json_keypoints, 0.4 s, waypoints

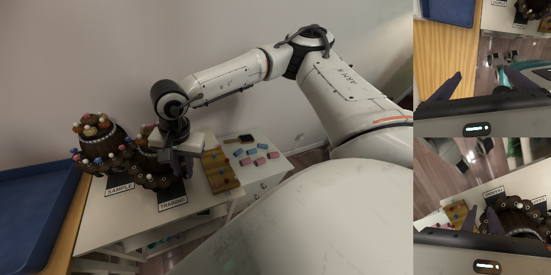R 375 -118 203, 0 1 -100, 70 72 1, 30. L 207 309 512, 0 0 -100, 0 -100 0, 128. Base. Head -34 45. Camera 137 -45 599, 59 -39 -71, -56 -83 0
{"right": {"points": [374.9, -118.8, 322.8, 357.9, -136.3, 202.7, 393.1, -100.2, 203.0]}, "left": {"points": [207.4, 309.4, 631.6, 207.4, 235.1, 511.8, 207.5, 383.1, 511.4]}, "base": [0.0, 0.0, 0.000], "head": [-0.593, 0.787]}

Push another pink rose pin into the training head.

{"right": {"points": [339.3, -228.6, 215.9, 318.5, -242.0, 95.8, 360.5, -214.2, 96.0]}, "left": {"points": [207.6, 309.1, 631.5, 207.5, 235.0, 511.6, 207.7, 383.0, 511.5]}}
